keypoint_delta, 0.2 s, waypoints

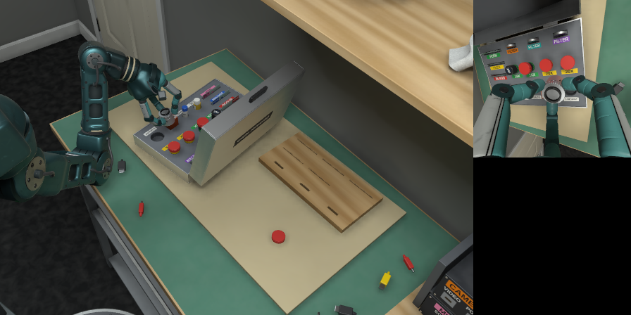R -172 879 942, 35 94 6, -93 35 -12, 30, tips 0 -21 152, 22 13 152, -21 12 152. Base. Camera 1900, 1 75 67, 100 -1 0

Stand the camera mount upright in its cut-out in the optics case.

R477563520461516506486499498t500510496i487493494m513492494 B500500500
